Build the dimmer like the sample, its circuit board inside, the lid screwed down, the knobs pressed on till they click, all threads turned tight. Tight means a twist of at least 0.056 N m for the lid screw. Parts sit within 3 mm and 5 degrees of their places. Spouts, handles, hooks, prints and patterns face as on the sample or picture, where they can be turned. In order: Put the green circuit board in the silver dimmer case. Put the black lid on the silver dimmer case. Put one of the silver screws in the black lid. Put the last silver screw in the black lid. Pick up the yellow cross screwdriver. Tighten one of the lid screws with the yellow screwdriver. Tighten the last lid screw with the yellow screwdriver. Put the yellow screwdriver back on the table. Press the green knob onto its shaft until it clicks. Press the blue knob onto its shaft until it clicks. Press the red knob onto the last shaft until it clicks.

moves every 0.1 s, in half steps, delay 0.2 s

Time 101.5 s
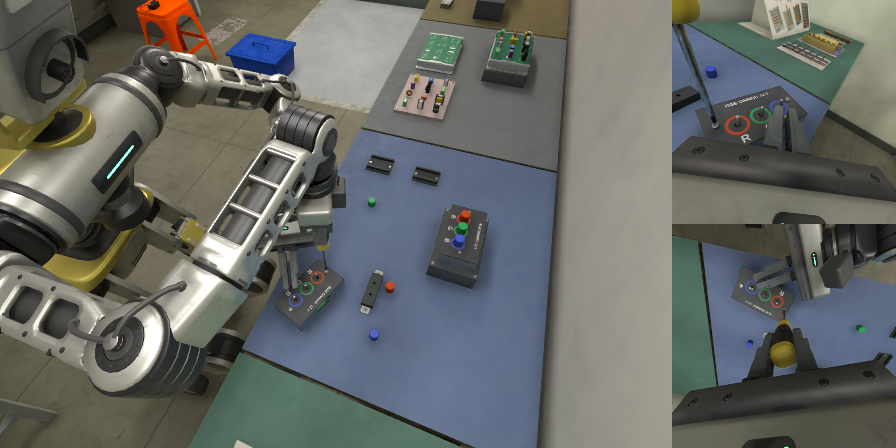C554 R489628335500600500497500600024e452588276 L472660325512533406401500488006e460637448

R500506500500594500500
R502504499500618500500
R502504499500622500500e497488497
R502504499500624500500
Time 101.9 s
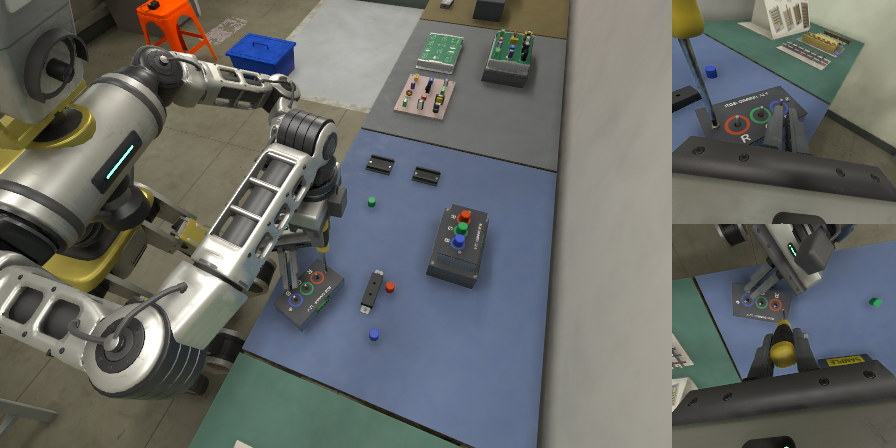C554 R489629335500600500540500592024e452589276 L472660325512533406401500488006e460637448

R502504499500624500500
R502504499500624500500
R499504498500624500500
R499504498500624500500
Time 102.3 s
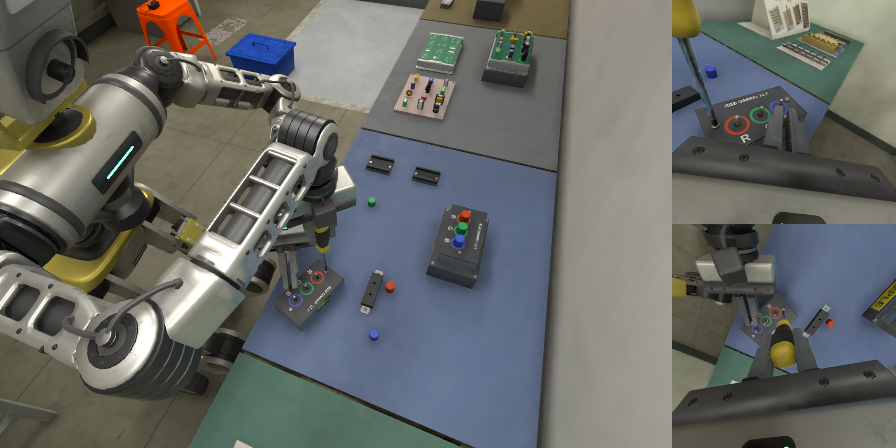C554 R490629335500600500596500527024e452587275 L472660325512533406401500488006e460637448

R500504500500622500500
R502504499500622500500
R500506500500624500500
R500504500500624500500
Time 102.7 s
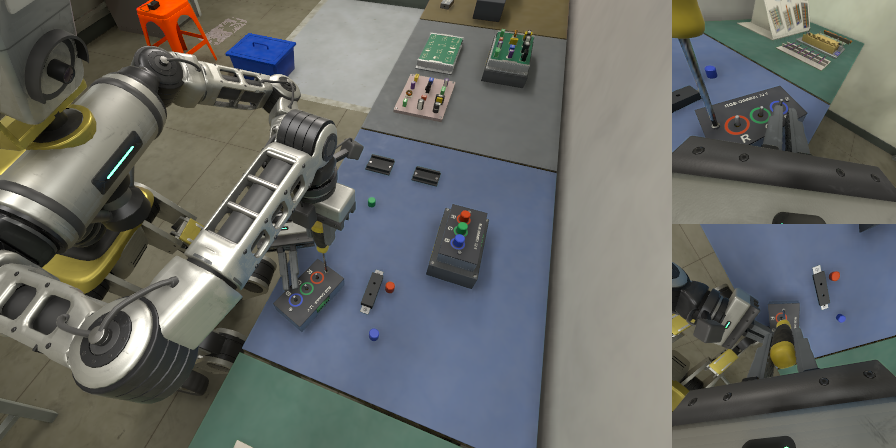C554 R489629335500600500582500442024e451585275 L472660325512533406401500488006e460637448

R500504500500624500500
R502506499500624500500
R502506499500622500500e496482502
R502504499500622500500
